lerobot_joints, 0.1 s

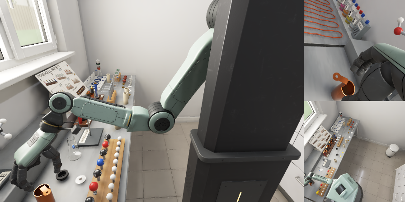R joints -95 25 85 23 -81 -38, -67 612 157, 1 0 -100, -71 70 -1, 63, tips 20 15 149, 31 97 150, 9 97 150, -13 49 80. Torso joints 739. Base. Camera -461 267 627, 90 -5 -44, -5 -100 1
{"j1.pos": -95.1, "j2.pos": 25.4, "j3.pos": 85.2, "j4.pos": 22.7, "j5.pos": -81.5, "j6.pos": -37.9, "grip.pos": 55, "thumb_x.pos": 19.7, "thumb_y.pos": 15.0, "thumb_z.pos": 148.7, "index_x.pos": 30.9, "index_y.pos": 97.2, "index_z.pos": 150.4, "middle_x.pos": 8.5, "middle_y.pos": 97.2, "middle_z.pos": 150.4, "ring_x.pos": -13.4, "ring_y.pos": 48.5, "ring_z.pos": 79.7, "t1.pos": 739.3, "forward.pos": 0.0, "left.pos": 0.0, "turn_left.pos": 0.0}

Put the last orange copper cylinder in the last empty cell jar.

{"j1.pos": -92.9, "j2.pos": 31.2, "j3.pos": 75.1, "j4.pos": 30.3, "j5.pos": -85.0, "j6.pos": -53.8, "grip.pos": 55, "thumb_x.pos": 19.7, "thumb_y.pos": 14.4, "thumb_z.pos": 148.7, "index_x.pos": 31.0, "index_y.pos": 97.4, "index_z.pos": 150.4, "middle_x.pos": 8.6, "middle_y.pos": 97.4, "middle_z.pos": 150.4, "ring_x.pos": -13.4, "ring_y.pos": 48.6, "ring_z.pos": 79.1, "t1.pos": 739.3, "forward.pos": 0.0, "left.pos": 0.0, "turn_left.pos": 0.0}
